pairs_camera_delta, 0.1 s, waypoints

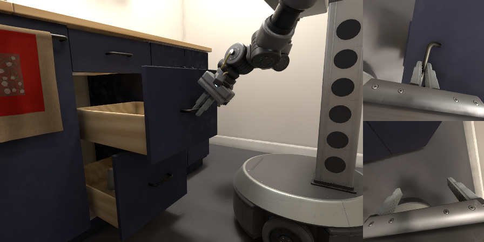R 252 -122 1264, 4 84 55, 62 -45 64, 110. L 54 -35 710, -59 71 38, -64 -70 33, 10. Camera 521, -3 -98 -18

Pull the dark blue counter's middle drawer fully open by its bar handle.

R: position x=+0 y=-1 z=+0 rotation rx=-0.4 ry=-0.1 rz=-0.2 | L: position x=+0 y=+0 z=+0 rotation rx=-0.9 ry=-0.1 rz=-0.2 grip=+14
